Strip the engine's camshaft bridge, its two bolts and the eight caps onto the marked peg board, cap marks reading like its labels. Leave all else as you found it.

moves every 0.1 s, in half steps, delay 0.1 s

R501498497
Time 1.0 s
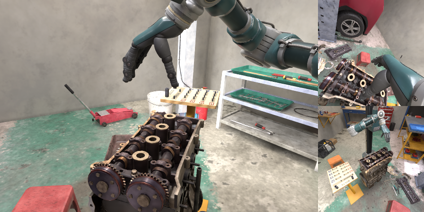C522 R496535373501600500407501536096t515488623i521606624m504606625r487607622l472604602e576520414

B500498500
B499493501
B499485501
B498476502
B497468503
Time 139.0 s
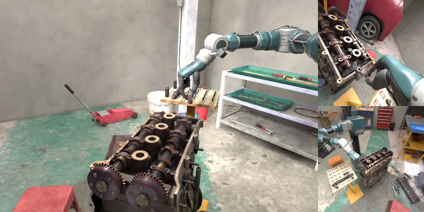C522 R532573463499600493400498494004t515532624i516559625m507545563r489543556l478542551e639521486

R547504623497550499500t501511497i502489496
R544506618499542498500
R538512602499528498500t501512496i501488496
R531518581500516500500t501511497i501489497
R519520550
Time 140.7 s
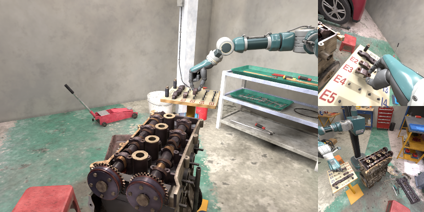C522 R545579499496600491405499532004t515532624i516559626m507545563r489543556l478542551e651521483

R501510497
R501510497
R501510497
R501510497
R501510497
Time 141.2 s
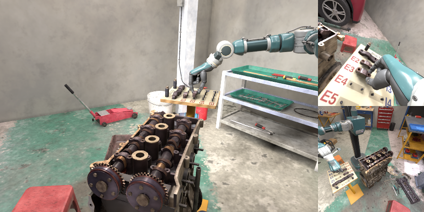C522 R545582498495599487406499533004t515532624i516559626m507545563r489543556l478542551e651521483

R502510496
R501508497
R501504497
hold
hold
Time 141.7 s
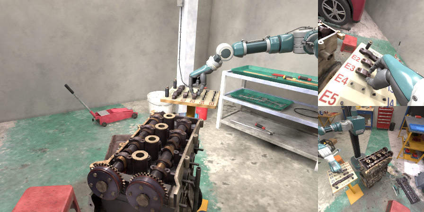C522 R545584498495599487406499533004t515532624i516559626m507545563r489543556l478542551e650521483

Rt502508497i501492497
Rt500503499i500497499
Rt500499500i500501500
Rt500499500i500501500
Rt500498500i500502500
Rt500498500i500502500
Rt500495500i499506500m500500502r500499501l500499501
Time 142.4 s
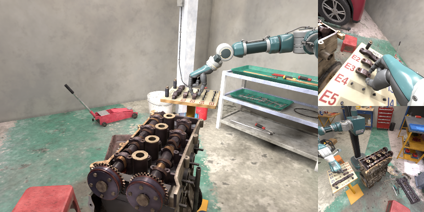C522 R545584498495599487406499533008t514530624i516561626m507545563r489543556l478542551e650521483

Rt500496500r501497503l501498503
Rt501498500m500499507r500498506l501498505
Rm500499504r500499504
Rm499499507r500500503
Rm499500505r500500502l500500502
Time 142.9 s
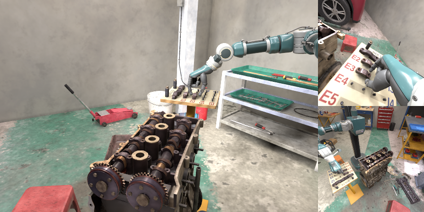C522 R545584498495599487406499533014t515526624i515567626m507544568r490540561l479539556e650521483

Rm500500505r500500502
Rm500500502r500500502l500500502
Rm500500502r500500502
R502496499r500500502l501500502
R502482499r500500502
R501466494501498502500
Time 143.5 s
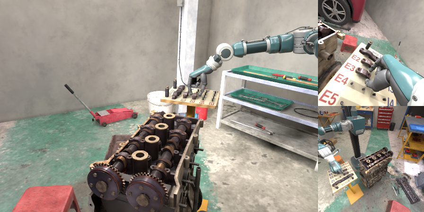C522 R545584499495599487406500533014t515526624i515567626m506543574r490540565l479539559e650521483

R497454478503490501500
R491448455503480501500
R481454421503464501500
R475468391503452501500
R472482381506444501500
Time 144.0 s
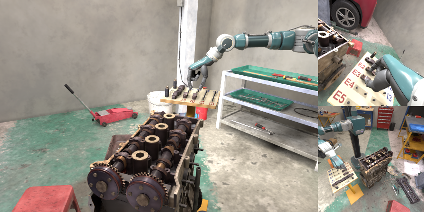C522 R542573487496599489401498515014t515526624i515567626m506543574r490540566l479539559e650521483

R475490384506442501500
R476496390504440502500
R476496393504442502500
R475498396504442502500
R477498395504442502500
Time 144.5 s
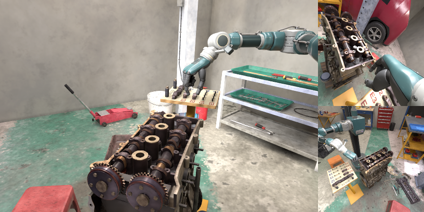C522 R535571456500600493409497459014t515526624i515567626m506543574r490540566l479539559e636523486

R475498396504442502500
R477498395506442501500
R476502390506442501500
R475504384504442502500e400470491
R474510380504444502500e391464482
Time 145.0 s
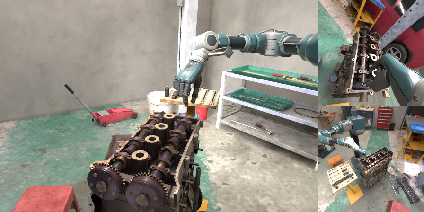C522 R528572429502600497442498418014t515526624i515567626m506543574r490540566l479539559e613523486

R474516383505450504500
R479532398503462501500
R484538424501478502500
R491536455501490502500
R497528478
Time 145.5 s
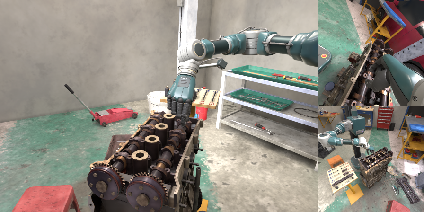C522 R523578407501600500468500405014t515526624i515567626m506543574r490540566l479539559e593523480

R500514493
hold
R502500499
hold
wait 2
R500508500
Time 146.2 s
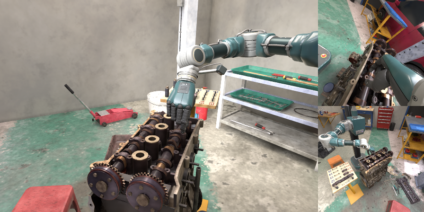C522 R523581406500600500469500405014t515526624i515567626m506543574r490540566l479539559e591525479

R499518503
R499522503
R500520500
R501518497e500504500
R501514497e496500498
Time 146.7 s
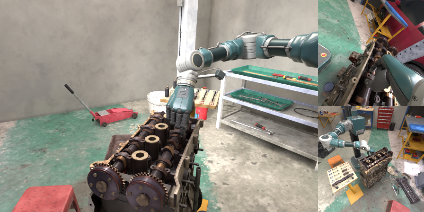C522 R522586407500600500468500405014t515526624i515567626m506543574r490540566l479539559e591527479

R502506499500500500500
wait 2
Rt499500500
Rt499502501i500496500
Rt499504500i500494500
Rt499505500i500494500
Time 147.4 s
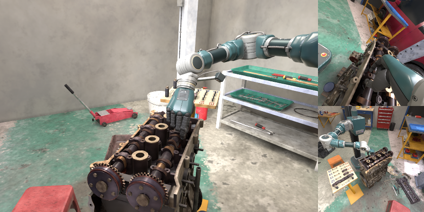C522 R523587407501600500469500405013t516527624i515566626m506543574r490540566l479539559e591527479

Rt499506500i501493500
Ri501494500
Rt499501499i500497499
Rt500510497i502489496m500500498r500500499l500500499
Rt501519493i504481492m500500497r500500497l500500497
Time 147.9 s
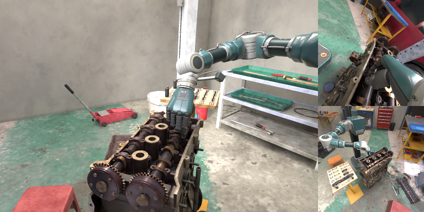C522 R523587407501600500468500405005t516531625i516560626m506543574r490540566l479539559e591527479

R501500497t500515495i502486494l501500497
Rt500511497i501489496m500500497r500500497
Rt500512496i500488495m500500497r500500497l501501498
Rt500510497i502489497m500500497l500500498
Rt500511497m500500497r500500497l500500498
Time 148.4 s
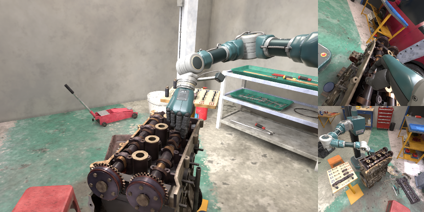C522 R523587407501600500468500405004t516532624i516559625m506544570r490540562l479539556e591527479

R501498497m500500497r500500497l500500498
R501490497i501489496m500500497l500501498
R502478499500502500500
R501458502500504500500m500500497r500501498l500501498
R507444510500510500500
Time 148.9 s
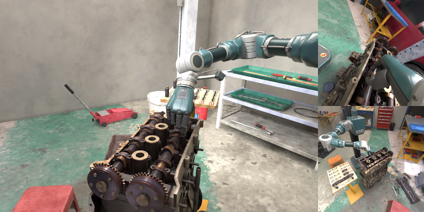C522 R522585407500600500468500405004t516532624i516559626m506544566r490540558l479540553e591526479

R516444538503524501500
R528454570503540501500m500501498r500501499l500501499
R535468590503552501500e608478531
R538482595502558503500r499502499e612484526
R536492592504558502500t501514495i502487495
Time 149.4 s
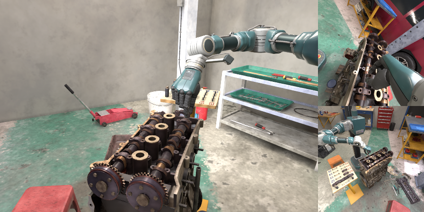C522 R527573420500600501444501417004t516532624i516559625m506545563r490541556l478542551e607520484

R535496587504558502500t502516495i503484494
R533498584504560502500t502519494i503482493
R532498582504560502500t502516495i503484494
R532498582504560502500t501513496i502487495
R531498585503560501500t501510497i502489496
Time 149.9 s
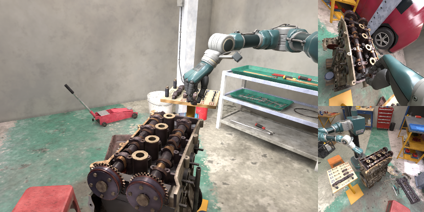C522 R536572443499600504410501457004t516533624i516559625m506545562r490543556l478542551e632520487

R533500588503560501500
R535502590504558502500
R537504598504558502500
R540506601504556502500t501514496i502487496
R535512595504544502500t501511497i502489497
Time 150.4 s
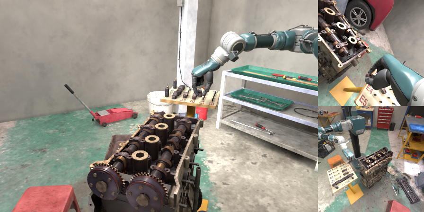C522 R545573467501600507400500508004t516532624i516559625m506545562r490543556l478542551e648521484

R531518578503530501500t501513496i502486495
R520520551502514499500t501510497i502488496
R511518527502504499500
R506512508
Ri501489496
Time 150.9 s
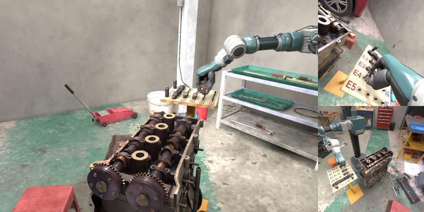C522 R551577485502600508405500532004t516532624i516559626m506545562r490543556l478542551e655521482

hold
hold
hold
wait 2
R499496498
hold
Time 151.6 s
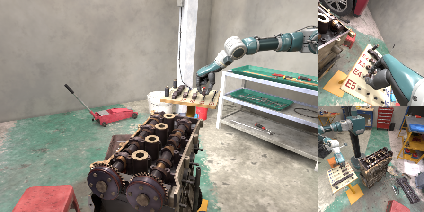C522 R552578485502600508405500532004t516532624i516559625m506545562r490543556l478542551e656521482

hold
hold
R501502497
R499506496501496502500
R501510494503494501500
R503510498
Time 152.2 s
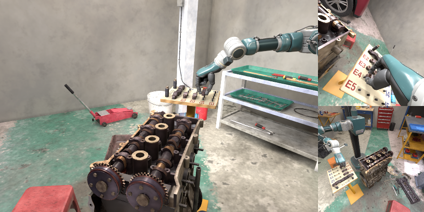C522 R551579485501600509405499530004t516532624i516559625m506545562r490543556l478542551e655521482

R502510499
R501510497
R501512497
R501512497
R502510499
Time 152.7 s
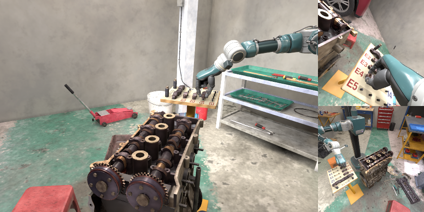C522 R551582485502600509404499529004t517532624i516559625m506545562r490543556l478542551e655521482

R501510497
R501508497
R501504497
hold
hold
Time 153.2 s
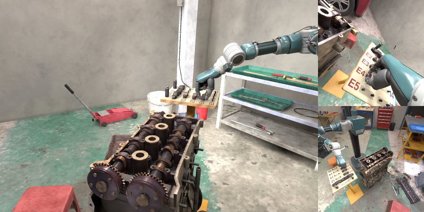C522 R551584485502600509404499529004t517532624i516559625m506545562r490543556l478542551e655521482

Rt499508498i501492498
Rt500502499i500498499
Rt500499500i500501500
Rt500499500i500501500
Rt500498500i500502500
Rt500498500i499502500
R502500499t500495500i499506500m500500502r500499502l500499501
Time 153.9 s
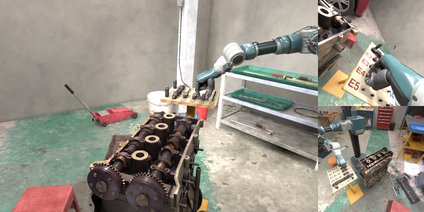C522 R551584485502600509404499529008t516530624i516561626m506545562r490543556l478542551e655521482

Rt499497500m500499505r500499504l500498504
Rm500499508l501497504
Rm500499504r500499506l501499505
Rm500500502
R501498497m500500502r500500503l501500503
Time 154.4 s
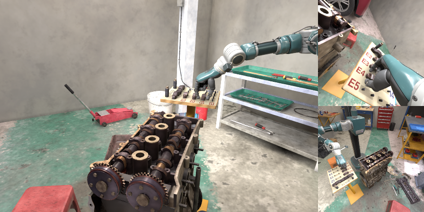C522 R551584485502600509404499529014t515527624i515567626m507543569r490541562l478539556e655521482

Rr500500502l500500502
Rr500500502l500500502
Rm500500502
R501494497m500500502r500500501
R501480497m500500502
R498464494500496500500m499500502
R491452480497484499500
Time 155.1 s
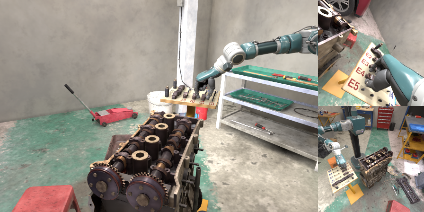C522 R551583485502600509404499529014t515526624i515567626m507543572r490541565l478539559e655521482

R481448462497468499500
R470458441499454498500
R461472428498444497500
R458484424496440498500
R461490428496440498500
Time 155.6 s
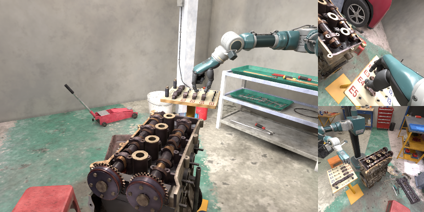C522 R545572474501600508400501499014t515526624i515567626m506543573r490541565l478539559e650521483

R464494433496442498500
R464496433496442498500
R465500434496440498500
R464502433498440497500
R464502433499440498500
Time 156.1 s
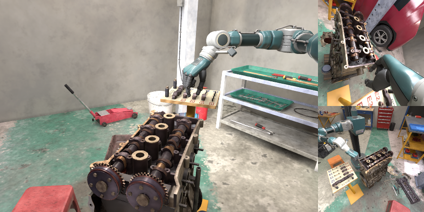C522 R535571457499600504415502448014t515526624i515567626m506543573r490541565l478539559e634522486

R462504429497440499500
R459510426496440498500
R457518423496444498500
R461530428497452499500e406482482
R468538439499464498500e424478481
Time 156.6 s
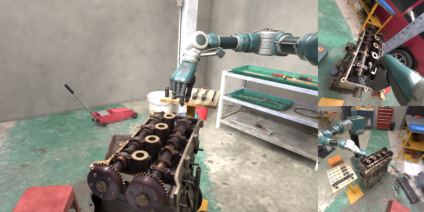C522 R524574439500600501453501412014t515526624i515567626m506543573r490541565l478539559e610525485

R481534465500482500500
R495530482500494500500
hold
R502504496
hold
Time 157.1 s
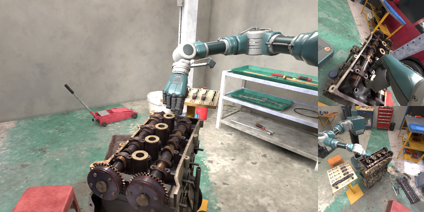C522 R520582430501600500468500405014t515526624i515567626m506543573r490541565l478539559e599523482

hold
hold
R500508500
R498516501
R498520501
R500520500
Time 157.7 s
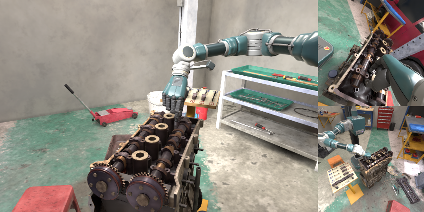C522 R519584431501600500468500405014t515526624i515567626m506543573r490541565l478539559e599524482

R502518499
R501512497
R501506497
hold
hold
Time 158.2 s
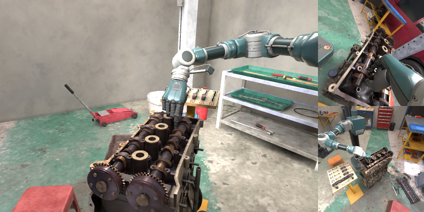C522 R519587431501600500468500405014t515526624i515567626m506543573r490541565l478539559e599526482

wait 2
Rt500503500i501495499
Rt500505500i501493500
hold
Rt499504500i500495500
Rt499504500i500493500
Rt499500500i500497499
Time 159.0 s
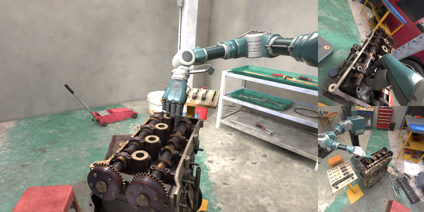C522 R519587431501600500468500405006t515531624i516561626m506543574r490541565l478539559e599526482

Rt501509497i502489496m500500499r500500499l501500499
Rt502519493i503481492m501500497r500500497l501500497
Rt503526490i504476489
Rm500500497r500500497
Ri505475489m500500497r500500497l501501498
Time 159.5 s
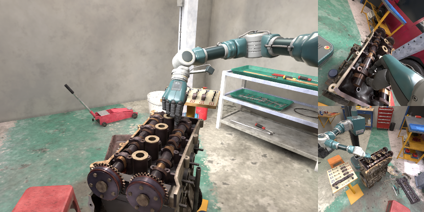C522 R519587431501600500468500405003t515533624i516558625m507543571r490541563l479539557e599526482

R503498498500498500500m500500497l501501498
Rm500500497r500500497l500500498
Rm500500497l500500498
Rm500500497r500501497l500500498
R501490497
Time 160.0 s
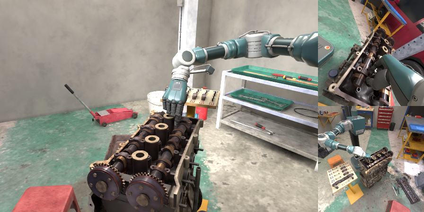C522 R520587431501600500469500405003t515533624i516558626m507544567r490541559l479540554e599526482

R501478497500502500500m500500497r500501498l500501498
R503458501500506500500
R507444507500512500500
R524442532498526501500m500501499r500501499l500501499e553474517
R543454556497540499500
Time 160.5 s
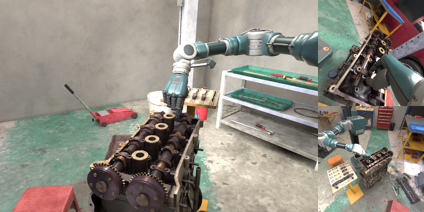C522 R520580431501600500465500406003t515533624i516558626m507544563r490542557l478541551e601523483

R555470571496550498500
R557482573496556498500
R554490572497558499500
R552494569497558499500
R549496566497558499500
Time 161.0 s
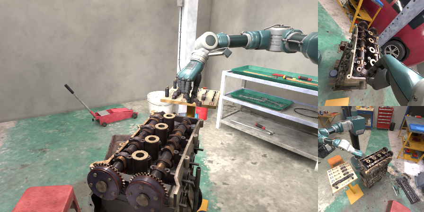C522 R533573449500600497428498431003t515533624i516558626m507545563r490542556l478542551e627521487

R548498564496558498500
R548500564496558498500
R549500566496558498500
R553500568499558498500
R554500569499558498500
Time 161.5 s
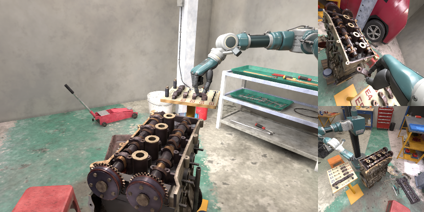C522 R545572466499600493403498476003t515533624i516558626m507545563r490542556l478542551e650521483

R558504574497558499500
R559508581497556499500
R557512577497546499500
R548516564499532498500t504525490r499501500
R534518542499516498500
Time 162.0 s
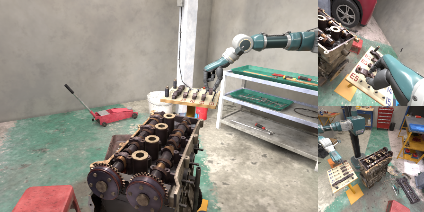C522 R561575487496600492404498528003t515533624i516558626m507545563r490543556l478542551e669520476

R519518521
R507512507
hold
hold
hold
